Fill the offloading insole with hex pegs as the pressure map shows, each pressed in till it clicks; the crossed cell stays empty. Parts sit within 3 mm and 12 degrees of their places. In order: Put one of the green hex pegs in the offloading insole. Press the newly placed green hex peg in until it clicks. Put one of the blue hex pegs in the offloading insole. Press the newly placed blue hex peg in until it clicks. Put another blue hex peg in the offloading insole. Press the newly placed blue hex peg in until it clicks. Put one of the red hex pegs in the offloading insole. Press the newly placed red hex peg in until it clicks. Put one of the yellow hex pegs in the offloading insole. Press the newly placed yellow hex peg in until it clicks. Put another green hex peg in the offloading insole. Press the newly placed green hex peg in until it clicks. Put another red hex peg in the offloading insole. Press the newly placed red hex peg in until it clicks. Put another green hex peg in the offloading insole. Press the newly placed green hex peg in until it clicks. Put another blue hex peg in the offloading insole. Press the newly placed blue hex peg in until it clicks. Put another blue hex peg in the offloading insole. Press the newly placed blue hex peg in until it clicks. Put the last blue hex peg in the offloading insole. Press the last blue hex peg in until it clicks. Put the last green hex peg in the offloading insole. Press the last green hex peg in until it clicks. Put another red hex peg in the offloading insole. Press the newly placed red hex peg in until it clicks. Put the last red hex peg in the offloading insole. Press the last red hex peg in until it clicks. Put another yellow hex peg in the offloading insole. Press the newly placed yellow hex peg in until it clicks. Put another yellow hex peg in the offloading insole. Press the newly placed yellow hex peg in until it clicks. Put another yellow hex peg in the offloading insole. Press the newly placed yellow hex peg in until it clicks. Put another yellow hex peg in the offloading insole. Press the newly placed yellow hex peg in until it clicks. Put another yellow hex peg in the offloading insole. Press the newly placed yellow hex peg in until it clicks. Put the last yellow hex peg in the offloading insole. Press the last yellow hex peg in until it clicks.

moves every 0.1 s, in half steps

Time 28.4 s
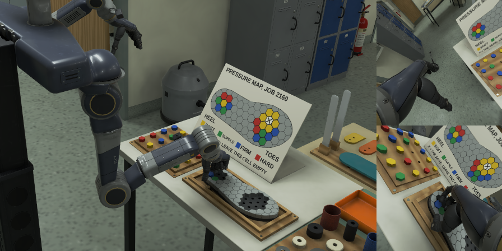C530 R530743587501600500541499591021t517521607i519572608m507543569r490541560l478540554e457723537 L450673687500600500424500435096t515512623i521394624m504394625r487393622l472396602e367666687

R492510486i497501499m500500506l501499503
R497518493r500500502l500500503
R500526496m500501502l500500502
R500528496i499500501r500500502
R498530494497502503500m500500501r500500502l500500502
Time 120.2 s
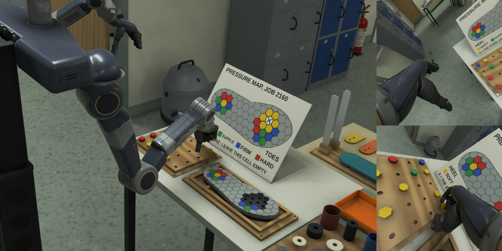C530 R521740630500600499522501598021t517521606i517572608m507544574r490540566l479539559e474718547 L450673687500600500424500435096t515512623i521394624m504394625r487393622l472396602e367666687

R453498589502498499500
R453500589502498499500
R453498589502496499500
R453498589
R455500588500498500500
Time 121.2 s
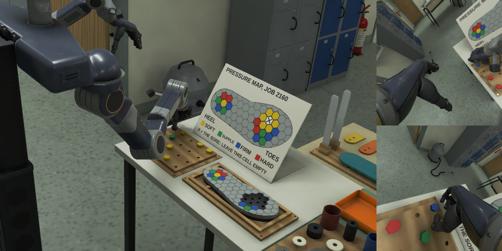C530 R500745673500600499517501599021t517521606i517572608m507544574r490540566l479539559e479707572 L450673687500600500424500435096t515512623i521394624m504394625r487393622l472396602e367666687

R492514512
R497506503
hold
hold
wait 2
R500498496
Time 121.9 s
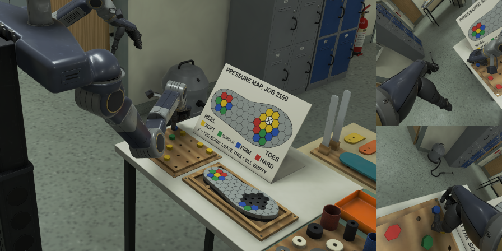C530 R499747675500600500517500599021t517521606i517572608m507544574r490540566l479539559e479706574 L450673687500600500424500435096t515512623i521394624m504394625r487393622l472396602e367666687

R502498495
hold
hold
hold
R498508496500498500500t500505500i500494499
R497516497
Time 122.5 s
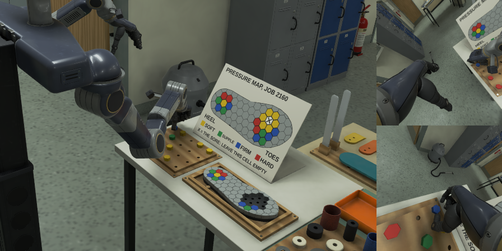C530 R500747674500600500517500599020t517522606i517571608m507544574r490540566l479539559e479706573 L450673687500600500424500435096t515512623i521394624m504394625r487393622l472396602e367666687

R497512499i501495500
R499502498i501495500
Rt501501500i501495500
Rt501502500i501495500
Rt500504500i500495500
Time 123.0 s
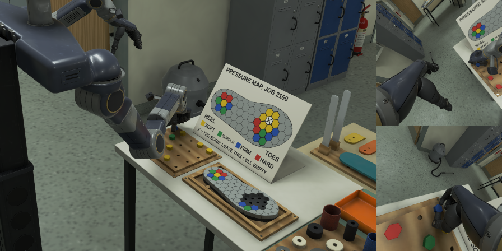C530 R499749674500600500516500599011t517527606i518562608m507544574r490540566l479539559e478706573 L450673687500600500424500435096t515512623i521394624m504394625r487393622l472396602e367666687

Rt500504500i500495500
Rt500502499i500498499
Rt500506497i501494496m500500498r500500498l500500498
Rt501510495i502490493m500500497r500500497
Rt501511495i503488493m500500497l501500497
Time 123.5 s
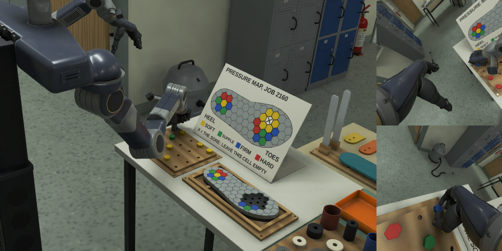C530 R499749674500600500516500599008t518529607i518562608m507544572r490540564l478539558e479706573 L450673687500600500424500435096t515512623i521394624m504394625r487393622l472396602e367666687

Rt501510495m500500497r500500497
Rm500500497r500500497l501501498
R499498498m500500497r500500497l501500498
R499490498i500488493m500500497r500500497l500500498
R499480498
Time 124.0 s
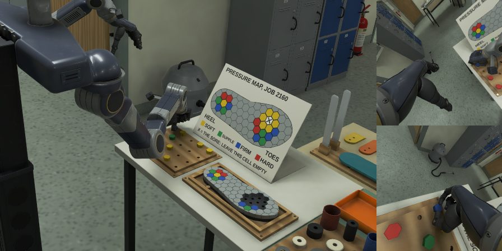C530 R499748674500600500516500599008t518530607i519562608m507544567r490540560l479540554e479706573 L450673687500600500424500435096t515512623i521394624m504394625r487393622l472396602e367666687

R499468498m500500497r500501497l500500498
R500462496e513492501
R506470484
R514478472t499510494m500501498r499501498l500501499
R526480454501502502500
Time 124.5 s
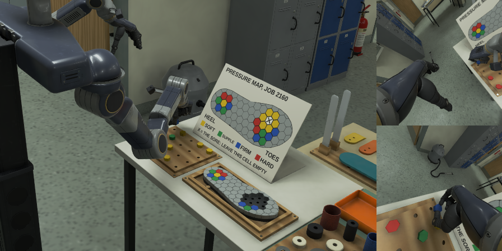C530 R501741672500600500516500599008t519530607i518562608m507544564r490541557l479540552e481706572 L450673687500600500424500435096t515512623i521394624m504394625r487393622l472396602e367666687

R536480437
R544488423500504500500r500502499l500501499
R548496413500504500500
R551500409500504500500
R552500411500504500500
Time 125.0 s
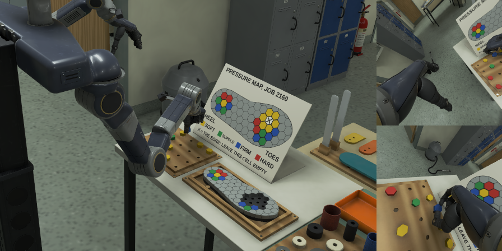C530 R513738651500600501520499598008t519530607i518562608m507545563r490543556l478542551e480713558 L450673687500600500424500435096t515512623i521394624m504394625r487393622l472396602e367666687

R552500411500504500500
R552500411500504500500
R552500411498504501500
R549500410498504501500
R551500409500504500500
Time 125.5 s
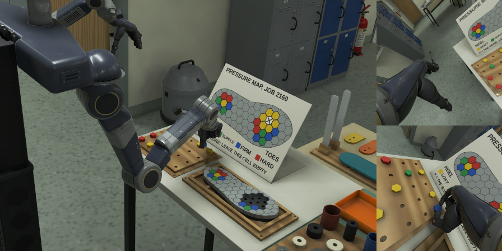C530 R528738626500600501524499597008t519530607i518562608m507545563r490543556l478542551e476717547 L450673687500600500424500435096t515512623i521394624m504394625r487393622l472396602e367666687

R552498411500504500500
R550498412501504502500
R550500412501504502500
R552500411500504500500
R552500411500504500500
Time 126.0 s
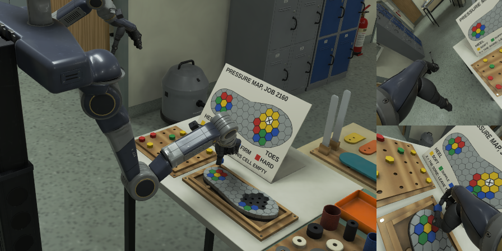C530 R542738601500600502528498596008t519530607i518562608m507545563r490543556l478542551e476718541 L450673687500600500424500435096t515512623i521394624m504394625r487393622l472396602e367666687

R552498411500506500500
R552498411
R550500412500504500500
R550498412500504500500
R550498412500504500500t498510494
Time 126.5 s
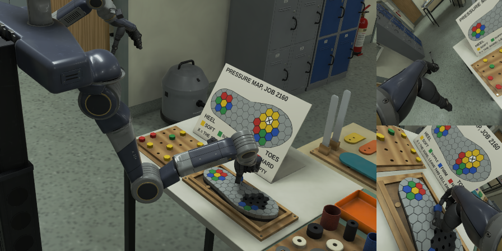C530 R556738577500600503532497595008t519530607i518562608m507545563r490543556l478542551e482716537 L450673687500600500424500435096t515512623i521394624m504394625r487393622l472396602e367666687

R550500412500504500500
R547502420500504500500
R540504429500504500500
R531506444500504500500
R523506456
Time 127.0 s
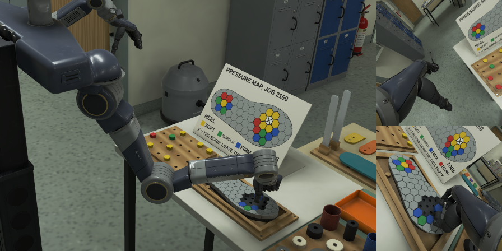C530 R568739556499600504535497593008t517530607i518562608m507545563r490543556l478542551e490711531 L450673687500600500424500435096t515512623i521394624m504394625r487393622l472396602e367666687

R514504470
R506502484
R501502493497502499500
R499500498
hold
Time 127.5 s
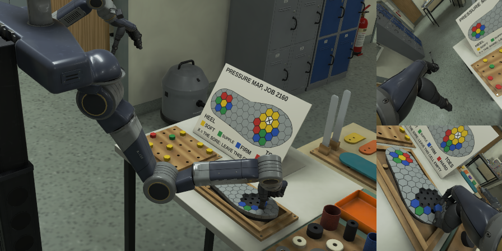C530 R571740552499600503536498593008t517530607i518562608m507545563r490543556l478542551e492710530 L450673687500600500424500435096t515512623i521394624m504394625r487393622l472396602e367666687

hold
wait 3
R496500502
hold
hold
hold
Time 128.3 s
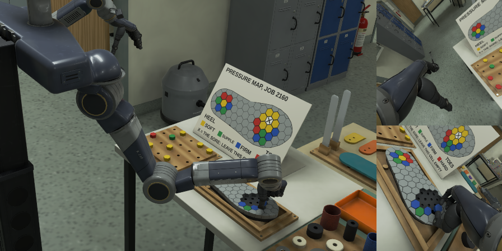C530 R571741552499600502536498593008t517530607i518562608m507545563r490543556l478542551e492710530 L450673687500600500424500435096t515512623i521394624m504394625r487393622l472396602e367666687

R499504498506494504500
R501512497509488507500
R500516496507492506500
R499516498
R499512498
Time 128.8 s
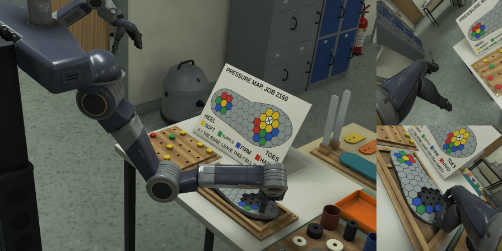C530 R571744552495600507531495595008t517530607i518562608m507545563r490543556l478542551e494708529 L450673687500600500424500435096t515512623i521394624m504394625r487393622l472396602e367666687

R497508499
R497504497
hold
hold
Rt499507497i502490495
